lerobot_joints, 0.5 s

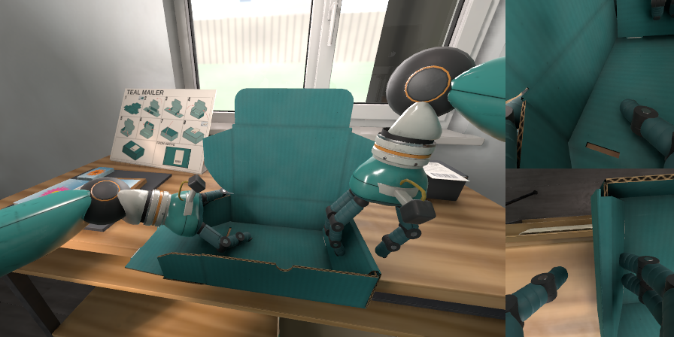R joints 57 39 -46 98 62 -98 -30, 453 -128 829, 0 6 -100, 2 100 6, 51, tips 0 -30 146, 12 36 148, -12 40 148. L joints 27 34 -26 90 89 -41 14, 514 82 806, 42 -81 -40, -90 -33 -29, 52, tips 0 38 144, 12 -33 147, -12 -28 147. Torso joints 477. Base. Head 8 24. Camera 199 13 1065, 91 13 -41, 14 -99 0
{"right_j1.pos": 56.8, "right_j2.pos": 38.7, "right_j3.pos": -45.9, "right_j4.pos": 98.4, "right_j5.pos": 62.4, "right_j6.pos": -97.9, "right_j7.pos": -30.4, "right_grip.pos": 40, "right_thumb_x.pos": 0.0, "right_thumb_y.pos": -30.4, "right_thumb_z.pos": 145.9, "right_index_x.pos": 11.5, "right_index_y.pos": 35.5, "right_index_z.pos": 148.2, "right_middle_x.pos": -11.5, "right_middle_y.pos": 39.7, "right_middle_z.pos": 148.1, "left_j1.pos": 27.1, "left_j2.pos": 34.1, "left_j3.pos": -25.6, "left_j4.pos": 89.8, "left_j5.pos": 88.5, "left_j6.pos": -40.9, "left_j7.pos": 14.0, "left_grip.pos": 41, "left_thumb_x.pos": 0.0, "left_thumb_y.pos": 38.2, "left_thumb_z.pos": 144.3, "left_index_x.pos": 11.5, "left_index_y.pos": -32.7, "left_index_z.pos": 146.9, "left_middle_x.pos": -11.5, "left_middle_y.pos": -28.2, "left_middle_z.pos": 146.5, "t1.pos": 477.2, "forward.pos": 0.0, "left.pos": 0.0, "turn_left.pos": 0.0, "pan.pos": 8.1, "tilt.pos": 24.0}

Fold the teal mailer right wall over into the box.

{"right_j1.pos": 58.1, "right_j2.pos": 36.7, "right_j3.pos": -48.1, "right_j4.pos": 96.1, "right_j5.pos": 60.6, "right_j6.pos": -98.8, "right_j7.pos": -30.1, "right_grip.pos": 40, "right_thumb_x.pos": 0.0, "right_thumb_y.pos": -30.9, "right_thumb_z.pos": 146.1, "right_index_x.pos": 11.5, "right_index_y.pos": 36.4, "right_index_z.pos": 145.5, "right_middle_x.pos": -11.5, "right_middle_y.pos": 37.5, "right_middle_z.pos": 148.1, "left_j1.pos": 26.9, "left_j2.pos": 34.1, "left_j3.pos": -26.1, "left_j4.pos": 89.3, "left_j5.pos": 87.6, "left_j6.pos": -40.7, "left_j7.pos": 13.4, "left_grip.pos": 42, "left_thumb_x.pos": 0.0, "left_thumb_y.pos": 40.6, "left_thumb_z.pos": 145.0, "left_index_x.pos": 12.5, "left_index_y.pos": -30.3, "left_index_z.pos": 146.7, "left_middle_x.pos": -11.5, "left_middle_y.pos": -26.4, "left_middle_z.pos": 146.0, "t1.pos": 476.7, "forward.pos": 0.1, "left.pos": 0.0, "turn_left.pos": 0.0, "pan.pos": 7.9, "tilt.pos": 23.9}
